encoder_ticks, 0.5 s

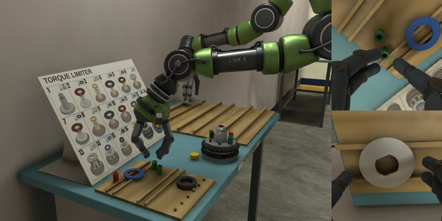R joints 1 22 55 -41 -78 -84, 583 -302 56, 0 0 -100, -3 100 0, 95, tips 0 -57 145, 12 56 147, -12 56 147. L joints 19 -14 97 -15 -46 -156, 407 357 58, 0 0 -100, 80 60 0, 16, tips 0 17 146, 12 -16 147, -12 -16 147. Torso joints 838. Base. Camera 14 1018 392, 46 -85 -28, -88 -47 0
2063,2297,2673,1584,1161,1097,95,0,-57,145,12,56,147,-12,56,147,2268,1893,3155,1874,1525,274,16,0,17,146,12,-16,147,-12,-16,147,838,0,0,2048

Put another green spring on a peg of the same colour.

2063,2297,2673,1584,1161,1097,95,0,-57,145,12,55,147,-12,56,147,2270,1904,3100,1863,1568,289,18,0,18,146,12,-17,147,-12,-17,147,838,0,0,2048
